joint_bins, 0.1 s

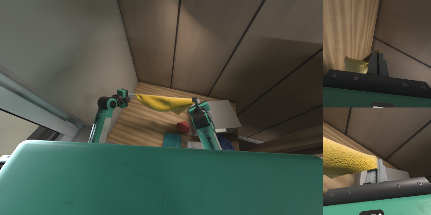R joints -7 12 -20 124 -28 -59 -4, 543 -211 1124, 88 -16 -44, 16 -78 60, 3. L joints -1 15 -2 117 33 -60 80, 580 231 1113, 74 -36 -57, 57 -12 82, 2. Torso joints 926. Base. Head 3 58. Camera 122 4 1703, 53 3 -85, 5 -100 0

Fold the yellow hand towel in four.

128 128 128 128 128 128 128 2 128 128 128 128 128 128 128 0 128 128 128 128 128 128
